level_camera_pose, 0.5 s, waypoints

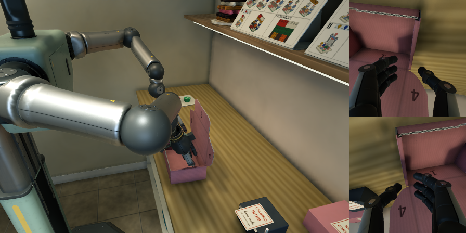R 67 604 696, 40 90 19, -18 -12 98, 26, tips 0 -23 145, 23 21 147, 0 21 147, -23 21 146. L 24 605 918, 45 90 -2, -19 12 97, 45, tips 0 32 145, 23 -31 147, 0 -31 147, -23 -30 147. Base. Camera 730, 0 50 86, 100 0 0
R517651424540590519482488598026t500500500i500500500m500500500r500500500 L506651480545590498481512597045t500500500i500500500m500500500r500500500 B500500500

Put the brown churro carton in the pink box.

R510644407522597512472494596026i500499500m500499500 L493648477525597497481508598045t500501500m500501500
